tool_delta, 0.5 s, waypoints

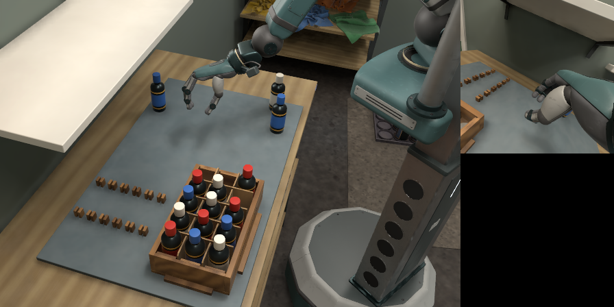R -52 706 918, -25 92 -31, -95 -18 24, 32, tips 15 23 125, 21 70 126, 4 70 126. Base. Camera 1690, 3 69 73, 100 -4 0

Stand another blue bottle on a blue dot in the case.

R364642481491483511499t500500500i500500500m500501500 B500500500
